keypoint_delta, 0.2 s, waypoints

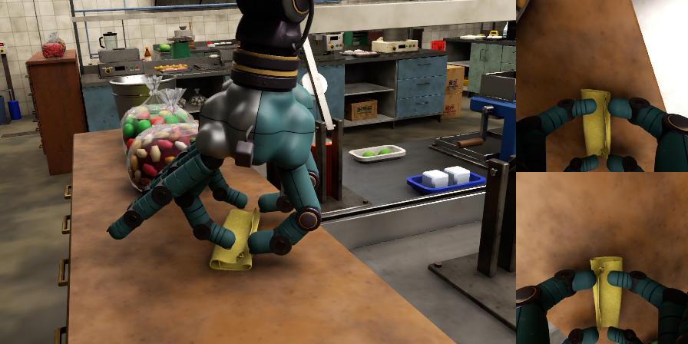R -39 321 620, -18 98 2, -98 -18 11, 17, tips 0 -24 208, 37 164 207, 0 21 210, -37 164 207. L -25 321 764, -17 99 2, 98 17 -11, 17, tips 0 24 208, 37 -164 207, 0 -21 210, -37 -165 206. Camera 1374, -1 32 95, 100 4 0

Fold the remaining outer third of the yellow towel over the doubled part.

R497485500511500499502501500t500497500i500500500m500503500r500500500 L497484501511501499502501500t500502500i500500500m500497500r500501501
